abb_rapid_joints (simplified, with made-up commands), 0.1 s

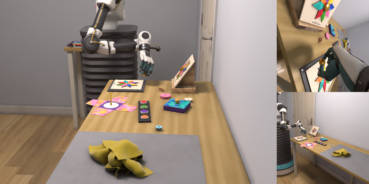R joints -28 30 125 -15 -101 64, 209 -441 49, -34 -19 -92, 50 -87 -1, 11, tips 17 28 106, 17 65 108, 7 44 66, -10 42 59, -22 41 53. Torso joints 388. Base. Camera 257 -2175 568, -4 94 -33, 100 4 -1
MoveAbsJ [-27.5,30.2,124.6,-15.5,-101.1,63.8], v10, fine, tool0;
g_MoveTo 11.4;
Set_thumb [17.4,28.4,106.2];
Set_index [17.4,65.1,108.1];
Set_middle [6.6,44.4,66.1];
Set_ring [-10.0,41.6,59.0];
Set_little [-21.6,40.7,53.4];
Set_torso [387.8];
Set_base [0.0,0.0,0.0];

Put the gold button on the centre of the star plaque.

MoveAbsJ [-38.7,44.2,127.0,-2.4,-103.3,86.3], v600, fine, tool0;
g_MoveTo 8.1;
Set_thumb [17.3,29.6,105.2];
Set_index [18.5,60.8,105.8];
Set_middle [6.6,44.4,65.8];
Set_ring [-10.1,41.6,59.1];
Set_little [-21.1,40.9,52.6];
Set_base [-0.1,0.0,0.0];
